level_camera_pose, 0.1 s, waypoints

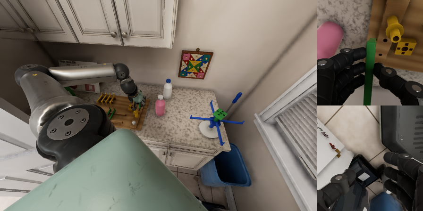R 239 1106 -304, -1 100 -1, -71 0 70, 40, tips 0 -30 145, 23 28 146, 0 28 146, -23 28 146. L -135 547 515, 8 93 36, -100 5 8, 6, tips 0 12 144, 23 -13 146, 0 -12 146, -23 -12 147. Base. Head 45 48. Camera 1664, 0 74 67, 100 0 0
R560776174499600499429500570040t500500500i500500500m500500500r500500500 L466637379508593536400505508006t500500500i500500500m500500500r500500500 B500500500 E500500

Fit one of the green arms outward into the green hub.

R560776174500600500429500570040 L473633379510593536401509506000t500477488i500513494m500514494r500515493 B501500500
